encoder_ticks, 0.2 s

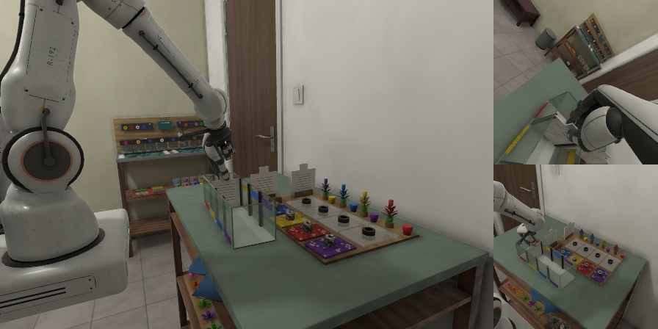R joints -22 7 126 58 35 -137, 508 297 133, 33 3 -94, 3 100 4, 2, tips 21 55 176, 34 78 178, 9 78 178, -14 60 80, -31 59 72. Torso joints 515. Base. Camera 229 -618 353, 37 91 -19, 92 -38 -4
1794,2126,3481,2710,2451,493,2,21,55,176,34,78,178,9,78,178,-14,60,80,-31,59,72,515,0,0,2048

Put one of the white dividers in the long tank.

1794,2126,3481,2710,2451,492,7,21,52,176,34,80,178,9,80,178,-14,60,79,-31,59,72,515,0,0,2048
